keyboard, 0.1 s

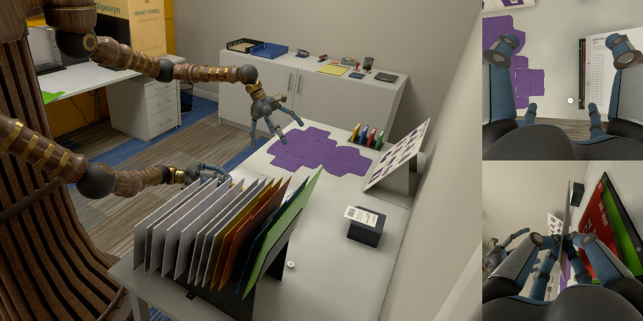R -8 786 1103, 99 -3 -15, 11 83 55, 3, tips 0 -11 178, 12 1 178, 2 11 178, -10 -1 177. L 194 657 1276, 50 84 -19, 11 -28 -95, 195, tips 0 110 179, 110 0 179, 0 -110 179, -110 0 179. Base. Camera 896, 3 53 85, 100 -6 0

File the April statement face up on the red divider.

R> a1 f1 s1 x3
